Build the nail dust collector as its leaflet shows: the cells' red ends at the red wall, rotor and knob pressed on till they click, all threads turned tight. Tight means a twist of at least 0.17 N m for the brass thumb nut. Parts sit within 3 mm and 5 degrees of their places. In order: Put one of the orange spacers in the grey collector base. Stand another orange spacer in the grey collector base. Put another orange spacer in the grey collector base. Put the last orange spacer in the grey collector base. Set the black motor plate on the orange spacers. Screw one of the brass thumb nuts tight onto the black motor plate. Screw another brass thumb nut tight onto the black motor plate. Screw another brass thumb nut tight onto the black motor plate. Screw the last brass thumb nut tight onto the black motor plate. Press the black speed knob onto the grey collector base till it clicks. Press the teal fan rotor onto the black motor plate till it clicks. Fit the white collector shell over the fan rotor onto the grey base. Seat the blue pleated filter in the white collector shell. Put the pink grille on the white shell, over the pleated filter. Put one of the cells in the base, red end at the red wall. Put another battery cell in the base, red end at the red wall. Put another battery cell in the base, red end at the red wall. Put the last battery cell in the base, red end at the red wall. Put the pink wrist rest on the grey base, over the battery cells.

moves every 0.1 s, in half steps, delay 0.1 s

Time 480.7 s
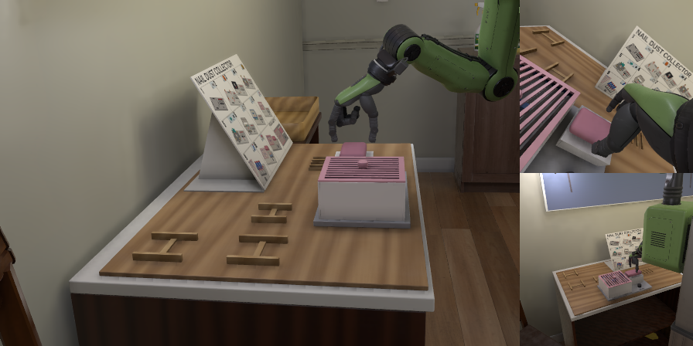C517 R550581574499600500403500524045t516505625i515587626m507544569r490540563e636560603

R497424497499522492500r500500502
R484432493498518494500t499501500m500500502
R470442489496510501500
R464454486496502506500
R469464487497498508500
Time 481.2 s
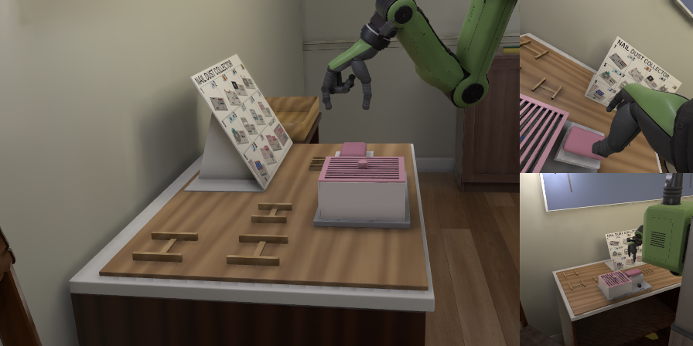C517 R546563572501600498407502537045t515506625i515587626m507544574r490540566e617561597

R482478492499498507500
hold
hold
R500500500
hold
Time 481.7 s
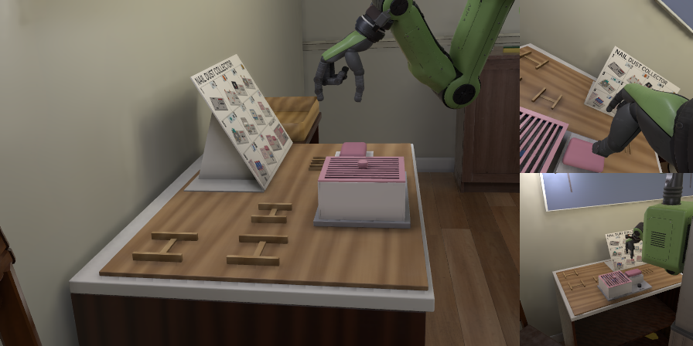C517 R543559571497600497407499536045t515506625i515587626m507544574r490540566e612561595

hold
hold
hold
hold
hold
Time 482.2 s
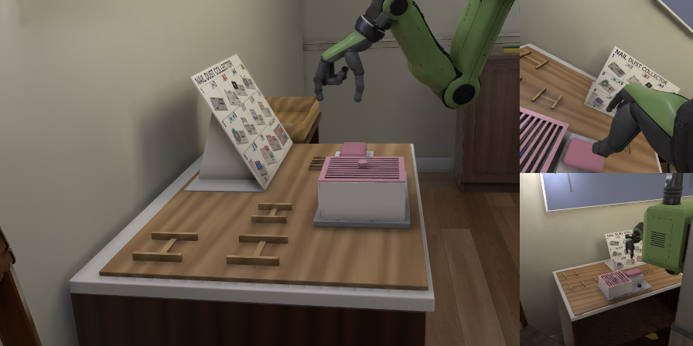C517 R543559571497600497407499536045t515506625i515587626m507544574r490540566e612561595

hold
hold
hold
hold
hold
